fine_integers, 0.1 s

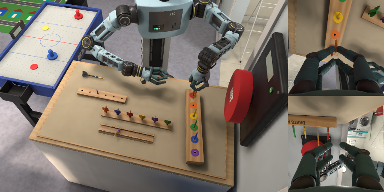R 393 -50 120, 34 93 -13, -94 33 -7, 16, tips 18 -16 131, 19 17 131, -19 16 131, -19 -16 131. L 535 84 189, -2 -4 -100, -6 -100 5, 0, tips 19 8 130, 19 -9 131, -19 -6 130, -19 4 130. Base. Camera 1230 -305 1142, -58 9 -81, 16 99 0
39310,-4998,12010,-10721,14188,8431,1627,1819,-1597,13111,1857,1651,13130,-1857,1585,13107,-1857,-1616,13106,53514,8411,18895,30951,-954,-353,23,1853,793,13042,1857,-850,13053,-1857,-610,13007,-1857,426,13008,0,0,0

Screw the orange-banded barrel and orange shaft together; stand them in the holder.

39309,-5015,12038,-10725,14182,8430,1633,1814,-1598,13111,1857,1643,13149,-1857,1527,13117,-1857,-1555,13093,54635,7428,18295,30872,5966,-17,0,1853,-447,12433,1857,1514,11678,-1857,1333,11837,-1857,-1534,11815,-11,-18,-2
